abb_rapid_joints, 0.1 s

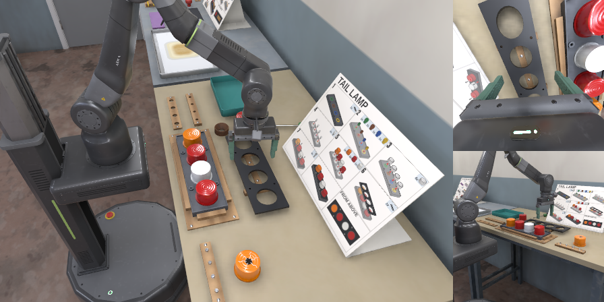R joints 21 35 88 0 57 -100, 485 -236 88, 0 0 -100, -98 19 0, 110. Torso joints 446. Base. Camera 236 -892 760, 18 70 -69, 97 -25 0
MoveAbsJ [21.2,34.8,87.8,-0.3,57.3,-100.4], vmax, fine, tool0;
g_MoveTo 109.9;
Set_torso [446.1];
Set_base [0.0,0.0,0.0];

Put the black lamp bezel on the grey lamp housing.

MoveAbsJ [20.6,36.9,87.0,0.3,56.1,-107.6], vmax, fine, tool0;
Set_base [0.0,-0.1,0.0];
